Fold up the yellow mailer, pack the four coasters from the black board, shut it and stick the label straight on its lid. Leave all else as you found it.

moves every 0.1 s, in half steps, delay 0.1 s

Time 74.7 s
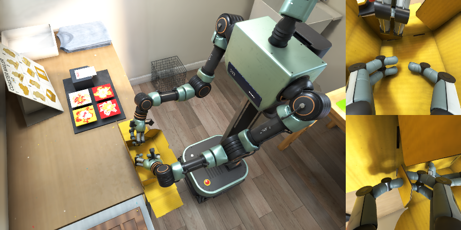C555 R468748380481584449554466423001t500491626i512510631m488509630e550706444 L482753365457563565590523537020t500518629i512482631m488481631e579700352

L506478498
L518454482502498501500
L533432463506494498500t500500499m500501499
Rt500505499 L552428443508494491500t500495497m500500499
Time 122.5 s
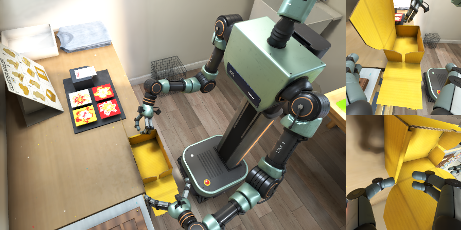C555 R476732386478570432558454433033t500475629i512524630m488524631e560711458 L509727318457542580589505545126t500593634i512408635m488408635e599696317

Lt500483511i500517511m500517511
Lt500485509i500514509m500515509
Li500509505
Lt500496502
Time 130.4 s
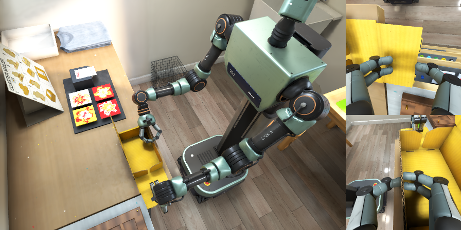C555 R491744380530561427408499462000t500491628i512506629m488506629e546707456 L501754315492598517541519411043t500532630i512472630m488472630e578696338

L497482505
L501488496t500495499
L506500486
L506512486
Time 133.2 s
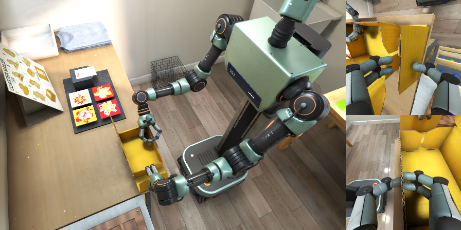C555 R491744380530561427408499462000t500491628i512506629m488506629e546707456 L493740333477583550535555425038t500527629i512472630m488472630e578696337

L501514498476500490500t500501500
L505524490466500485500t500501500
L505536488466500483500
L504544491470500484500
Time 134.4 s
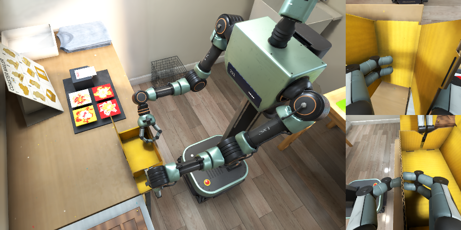C555 R491744380530561427408499462000t500491628i512506629m488506629e546707456 L494753331491597520541522412044t500533630i512472630m488472630e573695347

L496476507t500496499i500503499m500503499
L496476509t500493498i500506498m500506498
L495474510t500491497i500506498m500507498
L495474512504500501500i500505499
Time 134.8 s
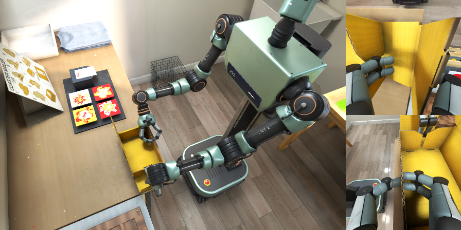C555 R491744380530561427408499462000t500491628i512506629m488506629e546707456 L494749332491597520541522412037t500531630i512477629m488477629e573695348

L494472514507500504500t500492498i500504500m500504500
L494472514514500506500t500499501i500494502m500494502
L492472517519500509500
L492472517524500510500
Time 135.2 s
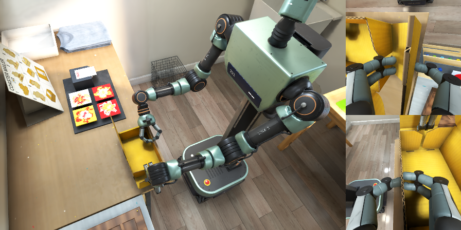C555 R491744380530561427408499462000t500491628i512506629m488506629e546707456 L492743334486595529540532414038t500530629i512475630m488475630e573695347

L491472519526500511500
L492476521527500513500t500497500
L490478524527500513500i500499500m500499500
L489484526521500508500
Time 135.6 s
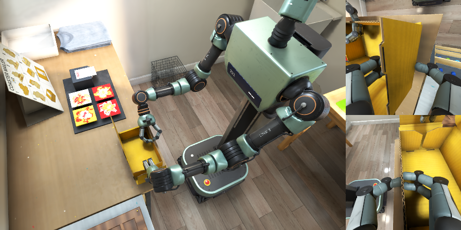C555 R491744380530561427408499462000t500491628i512506629m488506629e546707456 L490737338478585547536552422040t500529629i512473631m488473630e575695343

L486486529514500506500t500498501
L484490532509502504500
L487490527507500504500
L503474495512500505500
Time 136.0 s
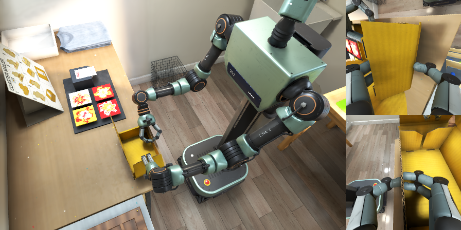C555 R491744380530561427408499462000t500491628i512506629m488506629e546707456 L488734344475581553534558426040t500529630i512472631m488472630e574695344

L519458457517500508500
L533454421515500508500
L544468408t500500499i500499500m500499500
L547486403500500500500
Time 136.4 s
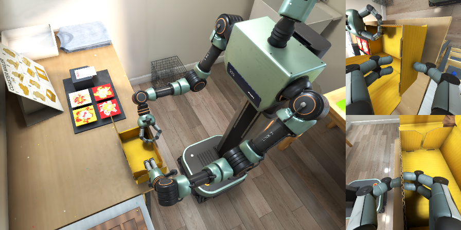C555 R491744380530561427408499462000t500491628i512506629m488506629e546707456 L494727331472576559532565431039t500528630i512472631m488472630e580695332

L547500403494500495500t500502499
L538526418490500495500t500502500i500499500m500499500
L530542437488500495500
L515534466491500496500
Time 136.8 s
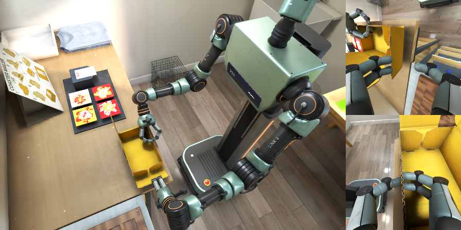C555 R491744380530561427408499462000t500491628i512506629m488506629e546707456 L502731313474580555533560428042t500530629i512471631m488471630e584693322

hold
hold
hold
hold
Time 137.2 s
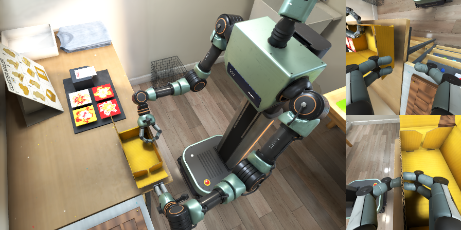C555 R491744380530561427408499462000t500491628i512506629m488506629e546707456 L503733312475581553534559427042t500530630i512471631m488471630e585693321

L494528508
R506520507 L489552518502502499500t500503500i500498500m500498500
R508520506 L480550539509502504500
L474528553517500508500i500497501m500497501
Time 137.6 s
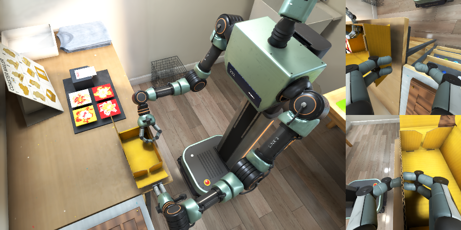C555 R491744380530561427408499462000t500491628i512506629m488506629e546707456 L501740315475579556533561428045t500532630i512470631m488470630e583693324

L472516560522500510500t500503502i500497502m500496502
R510520507 L473512558524500512500t500503503i500496503m500496503
L475508551522500510500
L481504543515498508500t500500501i500499501m500499501
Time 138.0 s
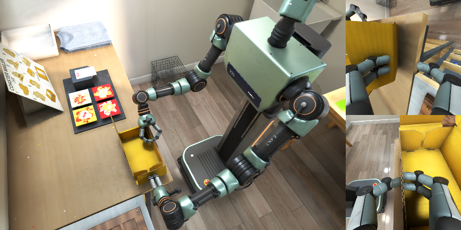C555 R491744380529561427408499462000t500491628i512506629m488506629e546707456 L495743327470567568528574439053t500535632i512466633m488466633e581693327

R508520506 L481500543510500505500
L482496545507500502500t500498497i500502497m500502497
L483488536505500503500t500497498i500502500m500502500
L488482529505500503500t500495498i500503500m500504500
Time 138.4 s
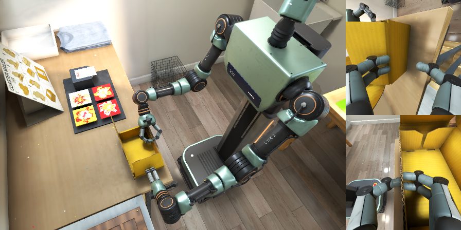C555 R491744380529561427408499462000t500491628i512506629m488506629e546707456 L491742335468562571526578444049t500533630i512468631m488468631e579694331

L488480524500500500500t500493498i500505500m500505500
L488482524495500497500t500491497i500507498m500507498
L488484529488500495500t500502500i500499499m500499499
L488488531483500492500i500496499m500497499
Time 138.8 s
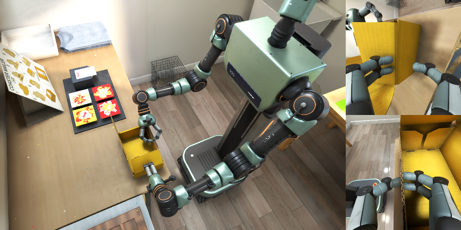C555 R491744380529561427408499462000t500491628i512506629m488506629e546707456 L489738340468564570526577441036t500526628i512474630m488473630e578695335

L487492533481500491500m500495500
L485496534478500490500i500496500
L486500529473500487500m500497500
L490506522471500486500t500499500i500499500m500499500
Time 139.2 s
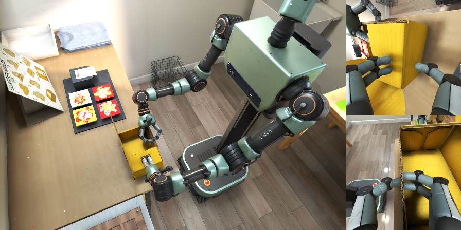C555 R491744380529561427408499462000t500491628i512506629m488506629e546707456 L486737346473576559532565430046t500531629i512469630m488469630e575695343

L494518514469500486500i500501501m500500501
L496528509469500486500t500496500i500503501m500503501
L499532504473500487500t500498499i500500501m500500501
L502532499478500490500t500497499i500502499m500502499
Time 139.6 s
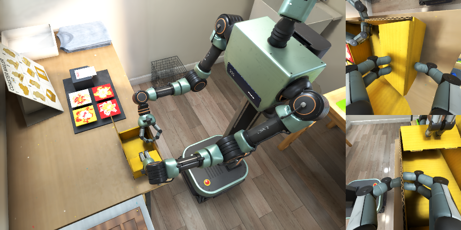C555 R491744380529561427408499462000t500491628i512506629m488506629e546707456 L486743347482590540537544418042t500528629i512469631m488469631e571694350

L503530495t500498499i500501499
L503528495495500497500t500497499i500503499m500503499
L504524499495500489500t500498500i500502500m500502500
L505520503492500479500
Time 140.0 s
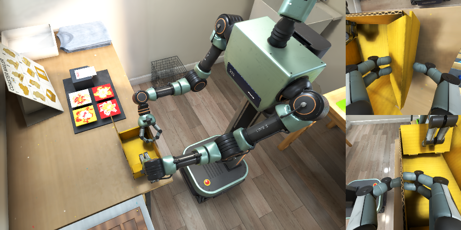C555 R491744380529561427408499462000t500491628i512506629m488506629e546707456 L487749347487593536539538416038t500526628i512471630m488471630e570693351

L506518507491500478500t500499500i500502500m500502500
L506518505492500479500t500498500i500502500m500502500
L505518503491502482500i500502500m500503500
L502514501492502486500t500497500i500503500m500504500
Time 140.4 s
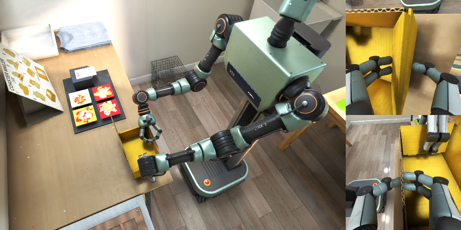C555 R491744380529561427408499462000t500491628i512506629m488506629e546707456 L488752347501596530543526414035t500524628i512473630m488472630e564687351

L501508502495502491500t500497499i500503500
Lt500496498i500503499m500504499
Lt500496498i500503499m500504499
Lt500495498i500504499m500504499
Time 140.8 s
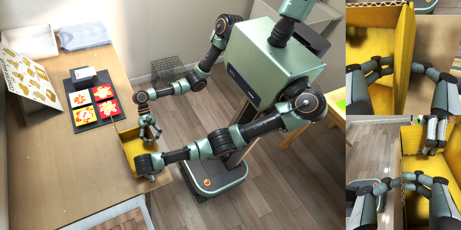C555 R491744380529561427408499462000t500491628i512506629m488506629e546707456 L488753347504596528544524413030t500522628i512476629m488475629e562684351

L501498502i500504499m500505499
Lt500494498i500504499m500505499
L502500499t500493498i500504499m500506499
L501500496t500492498i500505499
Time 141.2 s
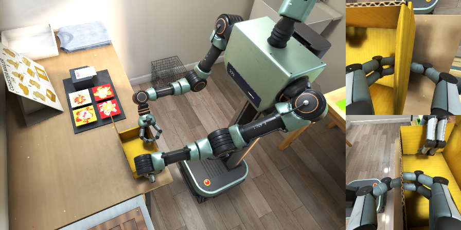C555 R491744380530561427408499462000t500491628i512506629m488506629e546707456 L488753347504596528544524413027t500521628i512478629m488477629e562684351

L503500495500500506500t500492497i500505499m500506498
L502500493498500513500t500492497i500506498m500507497
L502500491500500521500t500492497i500507498m500509497
L502500491503500526500i500508497
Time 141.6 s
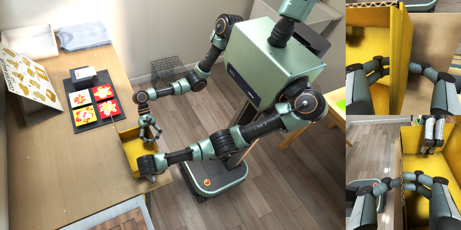C555 R491744380530561426408499462000t500491628i512506629m488506629e546707456 L488754346496596528541527413023t500517627i512478629m488478630e566689352

L503500489507500529500t500493497i500509497m500510496
L503500489507500531500t500493497i500510496m500510495
L504498493509500531500t500493497i500511496m500510495
L504494499510502533500t500493498i500511495m500511495
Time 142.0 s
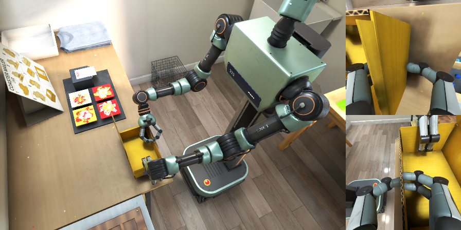C555 R492744380530561427408499462000t500491628i512505629m488507629e546707456 L488754345477592532535539415017t500514626i512480630m488480630e576698353

L504492499511504532500t500493498i500512495m500511495
L504494499511504530500t500492497m500511494
L501494498508504521500t500491497i500513494m500512493
Li500513493
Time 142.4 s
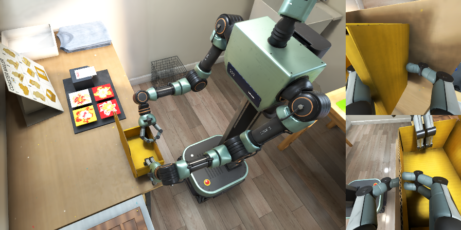C555 R492744381530561427408499462000t500490628i512505629m488507630e547707457 L488752345461584538525549416016t500514626i512481631m488482631e584702353

L501500498
hold
hold
L499500498503504516500t500493499i500511494m500511493
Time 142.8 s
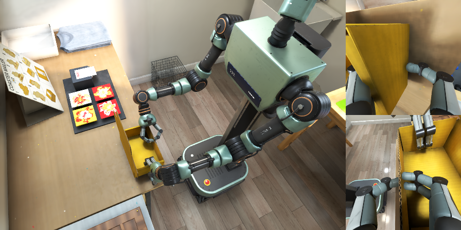C555 R492744381530561427408499462000t500490628i512505629m488507630e547707457 L488752345461584537525549416016t500514626i512481631m488482631e584702353

L499500498500504529500t500494499i500510494m500509493
L499502496496504537500t500495500i500509495m500509494
L498510494492504538500m500508494
L498518494490504536500t500495499m500507494
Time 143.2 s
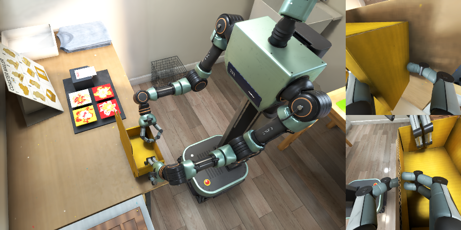C555 R492744381529561426408499462000t500490628i512505629m488507630e547707456 L487751345447577534516549414018t500516628i512480630m488482631e591706356

L501528496491504532500t500493496i500507497m500506496
L503536497494504523500
L506544500t500493497m500505498
L511544501i500507499m500504498
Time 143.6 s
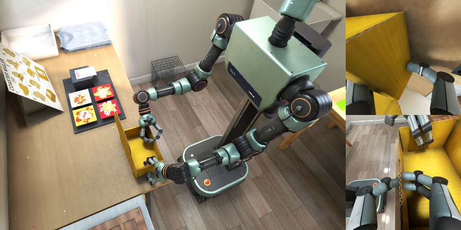C555 R492744381529561426407499462000t500490628i512505629m488507630e546707456 L485750344439573530512546412016t500515627i512481628m488484630e594707358

Lt500496499i500505500m500501499
L513540502t500499501i500502501m500499500
hold
hold
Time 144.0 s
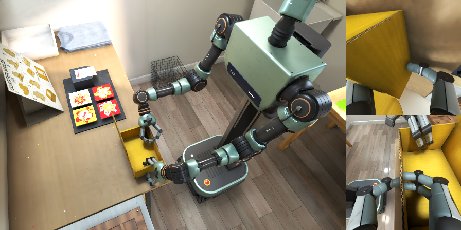C555 R491744380529561426407499462000t500491628i512506629m488507630e546707456 L485751344439573530512546412019t500516628i512478630m488483630e594707357

hold
L518522503505508503500
L518510505510508491500
L516504504512506484500
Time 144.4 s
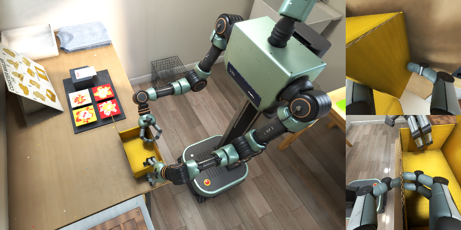C555 R492744380530561426408499462000t500491628i512506629m488506630e546707456 L486751345444576533514548413020t500517629i512479630m488482630e592706356

L511500503513504480500t500498499
L507500502510502476500m500502499
L504502501505500476500t500497499i500503500m500503499
L502502501503498482500t500497499i500504499m500503499
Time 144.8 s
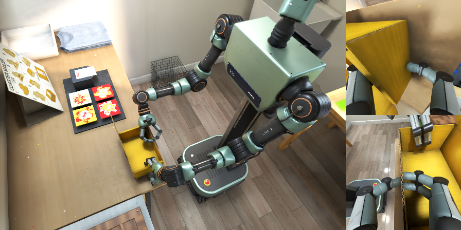C555 R492744380530561427408499462000t500491628i512506629m488506630e546707456 L488752345458582538522550416016t500515628i512482630m488482630e586704353

Lm500503499
Lt500497499i500504499m500503499
Lt500496499m500504499
Lt500495498i500504499
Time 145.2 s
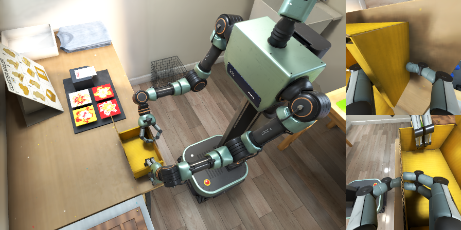C555 R492744380530561427408499462000t500491628i512506629m488506630e546707456 L488752345460583539524550417012t500513628i512485630m488485630e585703353

Lt500494497m500504498
Li500505498m500505498
Lt500493497m500506498
L501500502501502502500i500506498
L499500502500502513500t500492496i500506497m500506497
L498500501497502524500i500507497m500507497
L496500501493502531500
L496506499491502534500i500506497m500506497
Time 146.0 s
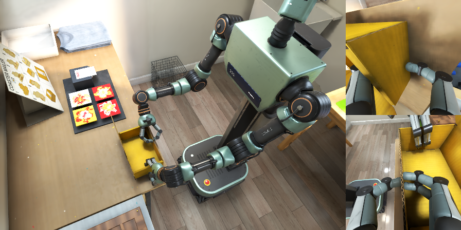C555 R492744380530561427408499462000t500491628i512506629m488507630e546707457 L488751345452579538518551416012t500513628i512484630m488485630e590705354

L494516500489502532500t500493497
L496528499488502529500t500494498i500506498m500505497
L499536502490502522500
L503540503
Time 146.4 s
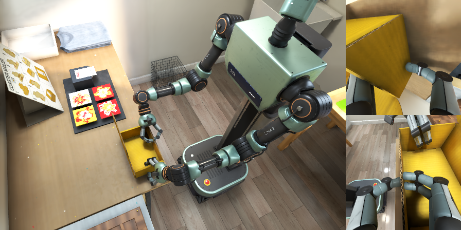C555 R492744381530561427408499462000t500491628i512506629m488507630e546707456 L486750344439572532510547412012t500513627i512483630m488485631e595707357

L506542505t500495499
L504544505
L504548505m500505497
L502550506
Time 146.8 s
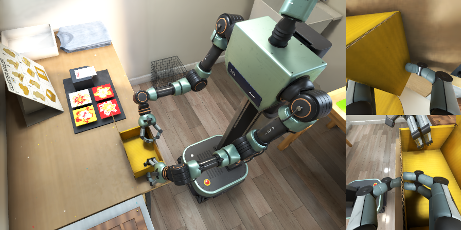C555 R492744381529561427407499462000t500491628i512506629m488506630e546707456 L486751344438572531511547412012t500512626i512481630m488485631e594707357

L501554504m500505497
L501556504
hold
hold
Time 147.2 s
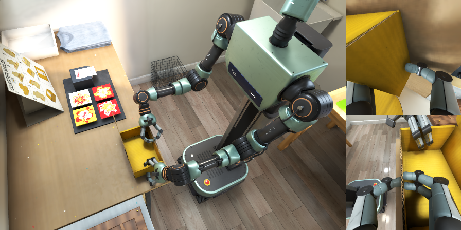C555 R492744381529561426407499462000t500491628i512506629m488506630e546707456 L486751344438572531511547412013t500511626i512479630m488484631e593707356

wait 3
L502540506
L502524506
L502510506
L499502504
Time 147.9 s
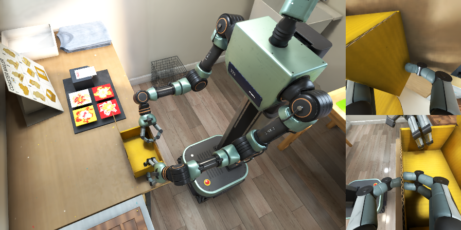C555 R492744381530561427408499462000t500491628i512506629m488506630e546707456 L486751344439573531510546412012t500512627i512482630m488485631e594707357

L499500504t500497499i500506499m500504497
L499500504t500498499i500503499m500502498
L499500504t500499500i500501500m500501500
L499498502t500499500i500499500m500499500
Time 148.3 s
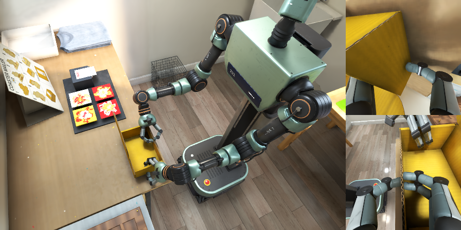C555 R492744381530561427408499462000t500491628i512506629m488506630e546707457 L486750344438572531509546412012t500513628i512484630m488485631e595707358

L499486502t500501500i500497500m500498500
L501470502t500499500i500499500m500499500
L500454500t500500499i500498500m500499500
L499446498t500502499i500497500m500497500
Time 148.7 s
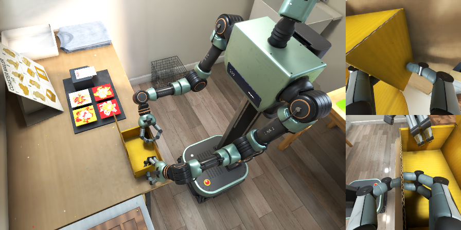C555 R492744381530561427407500462000t500491628i512506629m488506629e546707457 L486746345436570531507546411015t500515628i512482630m488483631e596708358

L501434496t500511500i500493500m500492500
L502426493503498497500t500506501i500498500m500496499
L499430490521488486500t500508502i500496501m500494500
L494440487540478474500t500504501i500498500m500497499
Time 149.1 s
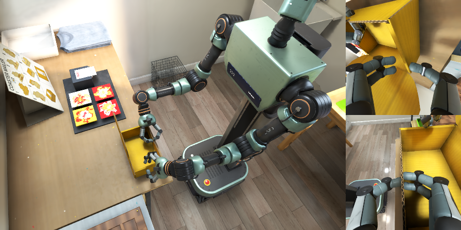C555 R492744381530561427407500462000t500491628i512506629m488506629e546707456 L486732344437570532509548413027t500522628i512478630m488478631e593707356

L492444486551474466500t500504501i500497501m500497500
L492444486554472465500t500503500i500498500m500498500
L492446486554472465500
L494446485556470465500i500498500
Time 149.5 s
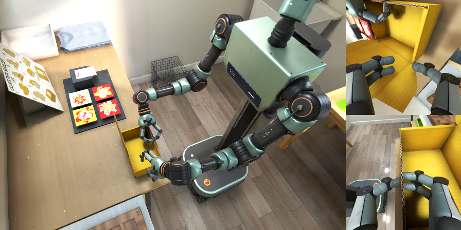C555 R492744381530561427407500462000t500491628i512506629m488506629e546707457 L485719341447570548541571443035t500527629i512475631m488475631e585702345

L492448486554470465500i500499500m500499500
L491450484554470465500t500501500i500499500m500499500
L489450484554472465500m500499500
L489452484553472466500t500501500i500499500m500499500
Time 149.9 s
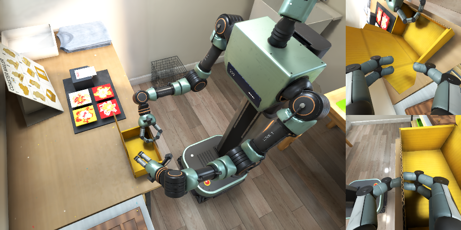C555 R492744381530561427407500462000t500491628i512506629m488506629e546707457 L483708338451561563568572483037t500527629i512474631m488474631e580696334

L487454483553472466500
L485456484553472466500t500501500i500499500m500499500
L482456482554472463500
L483458484553472466500
